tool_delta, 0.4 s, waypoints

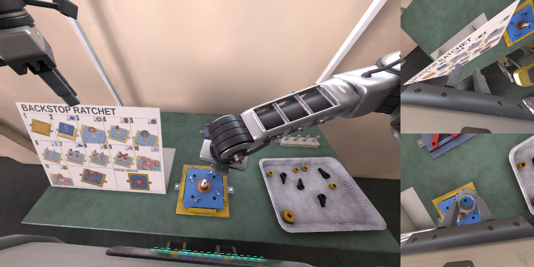R 66 382 195, 8 97 25, 96 -1 -26, 41. L -282 168 248, 0 100 0, 63 1 -78, 30. Base. Head 4 50. Camera 500, 0 77 64, 100 0 0

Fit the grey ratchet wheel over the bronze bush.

R449460490501500499490 L500500500 B500500500 E499500
